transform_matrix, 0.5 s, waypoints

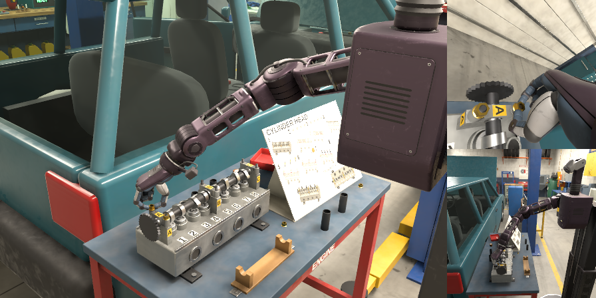R 566 92 973, 4 3 -100, 62 79 5, 4, tips 15 25 90, 16 47 92, 5 37 56, -8 35 50, -18 34 45. Base. Camera -155 694 1559, 58 -71 -41, -77 -64 2
matrix: -0.786 0.618 0.038 0.566 0.619 0.785 0.029 0.092 -0.011 0.046 -0.999 0.973; gripper: 0.004; thumb: 0.015 0.025 0.090; index: 0.016 0.047 0.092; middle: 0.005 0.037 0.056; ring: -0.008 0.035 0.050; little: -0.018 0.034 0.045
base: 0.000 0.000 0.000

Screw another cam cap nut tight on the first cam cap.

matrix: -0.505 0.862 0.043 0.566 0.863 0.505 0.016 0.090 -0.008 0.045 -0.999 0.971; gripper: 0.000; thumb: 0.015 0.027 0.089; index: 0.017 0.041 0.089; middle: 0.005 0.038 0.056; ring: -0.008 0.034 0.050
